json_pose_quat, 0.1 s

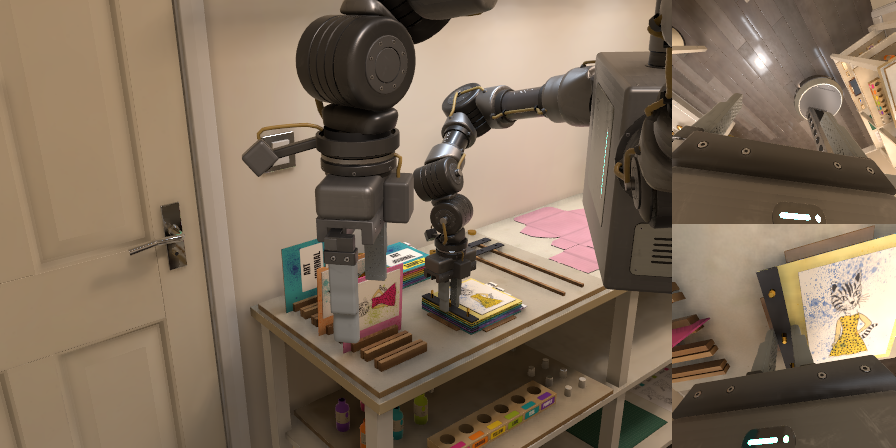R 375 -279 836, 1 0 -100, -64 -77 0, 21. L 384 501 1247, 0 0 -100, 0 -100 0, 110. Base. Camera 258 1029 1521, 25 -90 -35, -97 -25 -4
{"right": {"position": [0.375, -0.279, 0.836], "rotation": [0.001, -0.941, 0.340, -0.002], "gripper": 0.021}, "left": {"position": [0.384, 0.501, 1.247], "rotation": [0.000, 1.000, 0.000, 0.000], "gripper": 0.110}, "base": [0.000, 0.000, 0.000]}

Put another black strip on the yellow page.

{"right": {"position": [0.375, -0.281, 0.836], "rotation": [-0.003, -0.941, 0.340, -0.001], "gripper": 0.031}}
